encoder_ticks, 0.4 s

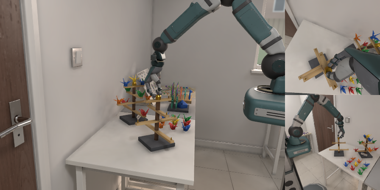R joints -3 31 101 42 14, 549 52 264, -50 12 -86, 85 -14 -51, 16, tips 13 31 124, 24 60 125, 6 63 125. Torso joints 715. Base. Camera 108 1005 506, 47 -85 -23, -87 -49 3
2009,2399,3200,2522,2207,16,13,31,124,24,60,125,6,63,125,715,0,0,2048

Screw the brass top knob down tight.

2031,2386,3228,2527,2553,2,16,41,121,23,58,124,6,58,123,715,0,0,2048
